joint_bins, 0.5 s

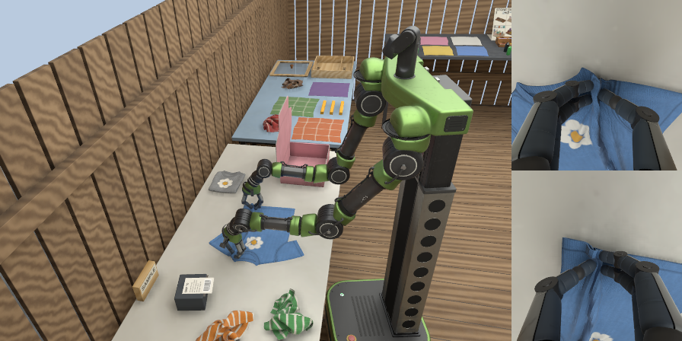R joints 6 11 87 9 -59 166, 604 -260 15, 0 0 -100, -99 -10 0, 4, tips 0 -10 141, 12 12 143, -12 12 144. L joints -13 29 60 17 -53 153, 684 53 15, 0 0 -100, 83 -56 0, 6, tips 0 11 141, 12 -13 143, -12 -12 144. Torso joints 646. Base. Camera 502 1297 1299, 4 -82 -56, -100 0 -7

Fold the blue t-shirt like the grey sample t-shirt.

128 128 127 128 128 128 57 128 117 132 128 137 131 128 137 131 128 128 127 128 128 128 57 128 138 131 128 121 131 128 121 130 128 128 128 128
